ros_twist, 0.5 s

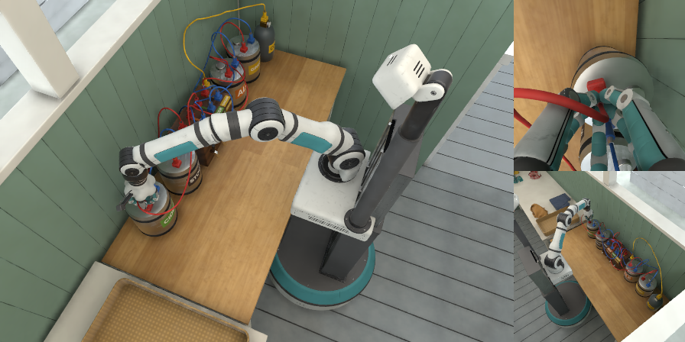R 646 383 245, 10 5 -99, 54 -84 1, 6, tips 0 -12 147, 13 -5 148, 6 8 147, -7 8 147, -13 -4 148. Base. Camera 62 758 1395, 20 -47 -86, -92 -38 0

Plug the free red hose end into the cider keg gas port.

twist: {linear: {x: 0.003, y: 0.002, z: 0.024}, angular: {x: 0.00, y: 0.00, z: 0.00}}
gripper: {position: 0.000}
thumb: {thumb_x: 0.000, thumb_y: 0.004, thumb_z: -0.005}
index: {index_x: -0.005, index_y: 0.000, index_z: -0.005}
middle: {middle_x: -0.006, middle_y: 0.006, middle_z: -0.007}
ring: {ring_x: 0.003, ring_y: -0.013, ring_z: -0.007}
little: {little_x: 0.000, little_y: 0.000, little_z: 0.000}
cmd_vel: {linear: {x: 0.000, y: 0.000}, angular: {z: 0.000}}
